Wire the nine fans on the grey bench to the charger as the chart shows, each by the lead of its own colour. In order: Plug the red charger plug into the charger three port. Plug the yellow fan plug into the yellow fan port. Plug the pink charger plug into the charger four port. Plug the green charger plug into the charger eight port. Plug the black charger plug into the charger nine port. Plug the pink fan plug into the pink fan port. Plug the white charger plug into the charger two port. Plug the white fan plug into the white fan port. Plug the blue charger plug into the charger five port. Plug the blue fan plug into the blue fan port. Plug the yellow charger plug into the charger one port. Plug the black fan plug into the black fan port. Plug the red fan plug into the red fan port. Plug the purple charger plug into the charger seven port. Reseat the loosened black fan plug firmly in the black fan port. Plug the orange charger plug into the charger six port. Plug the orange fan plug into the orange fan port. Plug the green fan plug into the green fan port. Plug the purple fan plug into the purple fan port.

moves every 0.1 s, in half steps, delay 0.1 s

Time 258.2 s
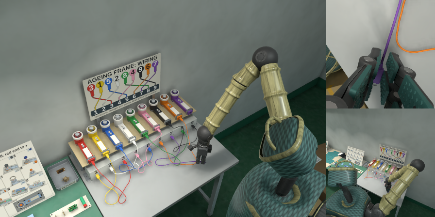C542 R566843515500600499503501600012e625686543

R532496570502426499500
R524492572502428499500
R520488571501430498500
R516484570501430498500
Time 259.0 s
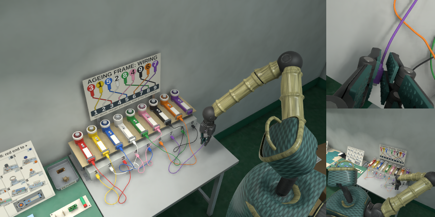C542 R574837548500600500412500547012e660697552

R491470571501426498500
R489470572502426499500
R486470570502426499500
R487468572502426499500
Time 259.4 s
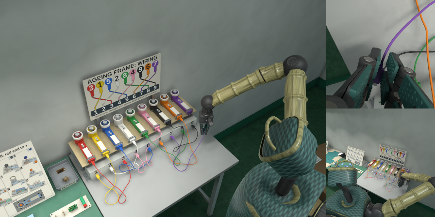C542 R571830566500600500401500485012e670705554

R484470575502430499500
R479476581502438499500
R475490575502458499500
R473504568500480500500
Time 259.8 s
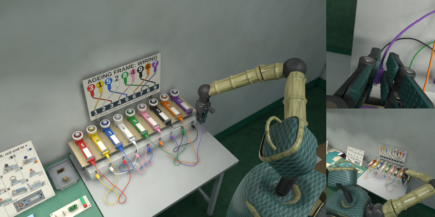C542 R568825582500600500416500446012e671709556

R476510548
R481512530
R489508511
Re491494498
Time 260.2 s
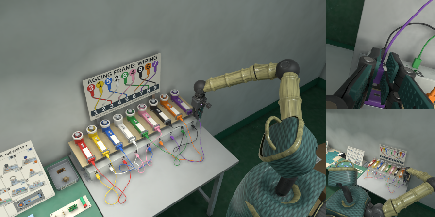C542 R563827592500600500419500442012e665713559

hold
R499498498
hold
R494500500502498499500
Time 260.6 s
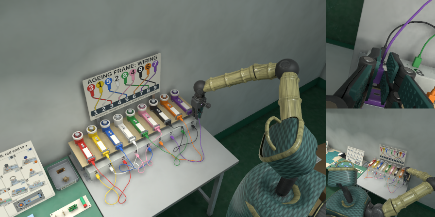C542 R563828592500600500419500442012e663712559

R488498501
R484498502
R484498502502500501500
R490500503
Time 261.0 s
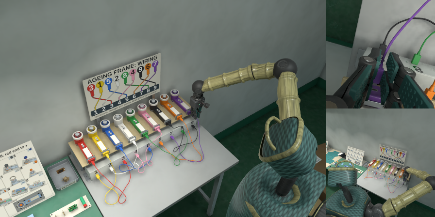C542 R560828592500600502419501441012e660712559

R495498504
R495498504
R493498506
R494500508
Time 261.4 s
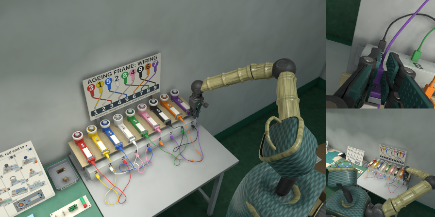C542 R559828593500600502419501441012e660712559

R493498510
hold
R494498508
hold
